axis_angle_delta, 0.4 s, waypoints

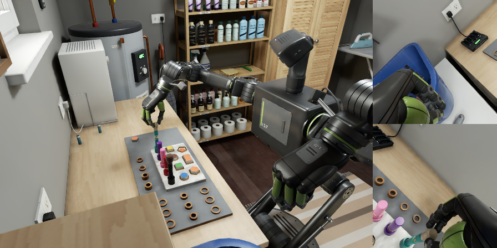R 545 -222 172, 0 0 -100, 99 11 0, 13, tips 14 31 124, 24 59 125, 6 60 125, -10 43 56, -22 42 51. L 479 420 304, 0 1 -100, -98 19 0, 0, tips 15 -41 123, 24 -49 125, 6 -50 125, -10 -41 61, -22 -40 55. Camera 786 659 674, -34 -80 -49, -91 41 -3

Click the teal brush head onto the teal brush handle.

right position: 0.0 0.1 -0.5; rotation: -0.02 0.23 0.97 0.4; gripper: 0.0; thumb: 0.3 1.4 -0.4; index: -0.2 -0.9 -0.3; middle: 0.0 -0.8 -0.3; ring: 0.0 0.1 0.0; little: 0.0 0.0 0.0
left position: -0.1 0.1 0.0; rotation: 0.52 -0.84 0.15 0.1; thumb: 0.1 -0.2 -0.1; index: -0.1 0.1 -0.1; middle: 0.0 0.1 -0.1; ring: 0.0 0.0 0.0; little: 0.0 -0.1 0.0
